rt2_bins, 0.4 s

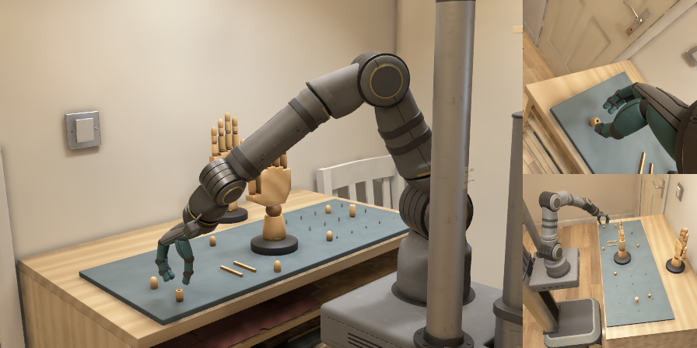R 368 358 62, 1 0 -100, 97 24 0, 28, tips 13 19 104, 20 60 106, 6 60 106. Base. Camera -518 925 474, 73 -65 -21, -67 -75 -3

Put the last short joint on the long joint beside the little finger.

0 128 126 107 129 129 128 200 128 132 128 128 123 128 128 123 128 128 128 128
